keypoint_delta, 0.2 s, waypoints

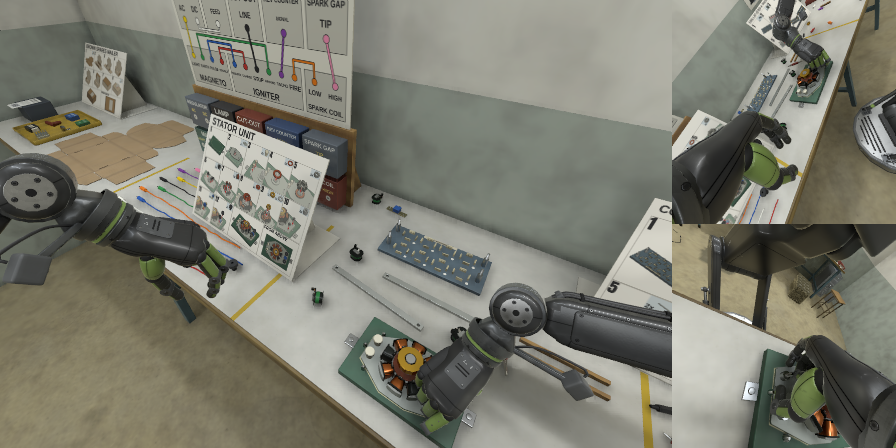R 175 562 170, -2 100 3, -80 0 -60, 17, tips 17 24 107, 17 70 106, 6 43 73, -10 39 68, -21 39 59. L -216 375 277, -1 100 0, -96 -1 -26, 33, tips 15 -23 124, 24 -70 125, 6 -71 125, -10 -40 66, -22 -39 59. Base. Head 6 41. Camera 1381, 0 66 75, 100 0 0

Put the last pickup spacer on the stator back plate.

R497503501505499502498499497t500500500i499505503m500500502r500501503l500500500 L500500500504500502495500499t500500500m500499500r500500499l500500499 B500500500 E501500
